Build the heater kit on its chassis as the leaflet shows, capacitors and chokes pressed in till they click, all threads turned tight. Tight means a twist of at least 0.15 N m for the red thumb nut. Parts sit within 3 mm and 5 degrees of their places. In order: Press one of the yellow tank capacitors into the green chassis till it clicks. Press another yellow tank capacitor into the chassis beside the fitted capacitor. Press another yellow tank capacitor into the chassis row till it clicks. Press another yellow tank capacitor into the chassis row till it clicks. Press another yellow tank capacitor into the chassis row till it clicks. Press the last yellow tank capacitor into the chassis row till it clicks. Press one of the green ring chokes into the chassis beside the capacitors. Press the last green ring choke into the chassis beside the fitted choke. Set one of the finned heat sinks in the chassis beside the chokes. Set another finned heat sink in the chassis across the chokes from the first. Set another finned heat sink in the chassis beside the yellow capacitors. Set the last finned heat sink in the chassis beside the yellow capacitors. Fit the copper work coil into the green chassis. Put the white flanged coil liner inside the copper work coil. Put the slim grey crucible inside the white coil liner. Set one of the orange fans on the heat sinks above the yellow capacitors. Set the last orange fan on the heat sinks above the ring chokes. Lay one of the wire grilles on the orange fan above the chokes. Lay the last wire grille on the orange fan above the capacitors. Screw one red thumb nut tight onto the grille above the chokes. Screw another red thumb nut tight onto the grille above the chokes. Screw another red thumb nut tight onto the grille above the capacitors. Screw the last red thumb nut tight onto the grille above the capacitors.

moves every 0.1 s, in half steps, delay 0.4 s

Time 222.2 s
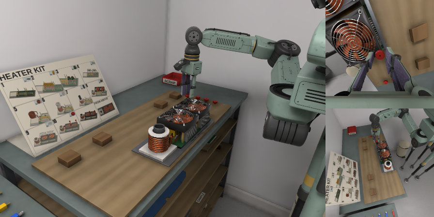C525 R533599500500600500430500572030e621552486

R500502500502374499500e498502501
R500500500501374497500e500488496
R500500500499374498500e500500500
R499500503499372498500e498500501
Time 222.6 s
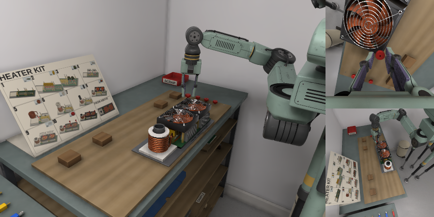C525 R533599500500600500400500492030e620559489

R498500501500372500500e500500500
R498500501500372500500e498502501
R500498500500374500500e500498500
R500500500500372500500e497508504
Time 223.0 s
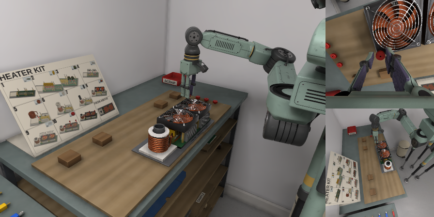C525 R533599500500600500444500417030e620559489

R499500498500374500500e499496498
R499500498500372500500e498502501
R500500500502372499500e501492497
R500500500500372500500e498500501
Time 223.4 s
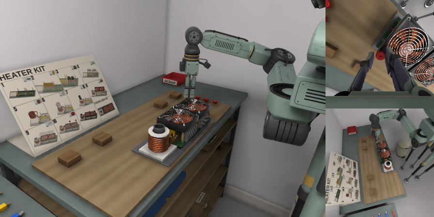C525 R533598500500600500529500404030e620559489

R499500498499374498500e499494498
R499500498500374500500e498500501
R499500498502374499500e499506503
R500500500500374500500e500500500
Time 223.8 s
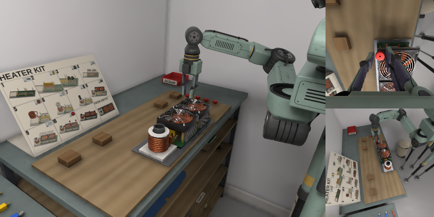C525 R533599500500600500593500464030e620558489

R500500500500384500500e498504501
R502500499500426500500
R500500500500466500500
hold
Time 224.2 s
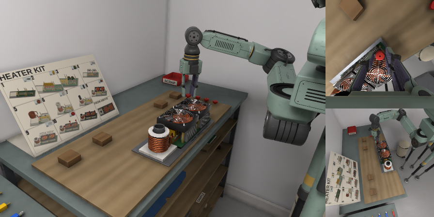C525 R532599500500600500586500551030e620559489

R500500500
R500500500500502500483
R500500500500508500500
R500500500500520500500
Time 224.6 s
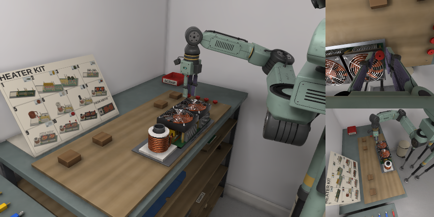C525 R533598500500600500564500577030e619560489

R500500500500544500500e504484494
R500500500500568500500
R500500500500594500500e503466488
R500500500500614500500
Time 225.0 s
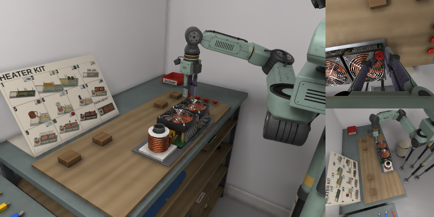C525 R533598500500600500569500572023e620560489

R500500500500624500500e507456481
R501500502500626500500e503472488
R501500502500628500500
R501500502500628500500e501506502
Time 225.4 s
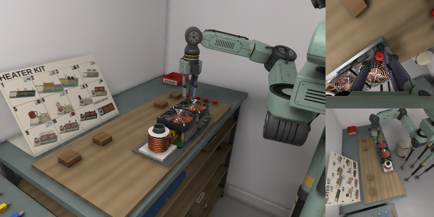C525 R533599500500600500598500518022e620554487

R501500502500624500500
R501500502501626502500e500510504
R501500502501628502500
R501500502500628500500e501504502
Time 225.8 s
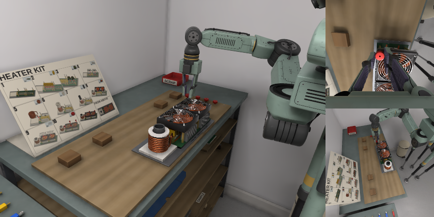C525 R533599500500600500576500435022e621550485

R501500502502630499500
R501500502502628499500e500500500
R501500502500628500500e502498499
R501500502501626502500e501506502
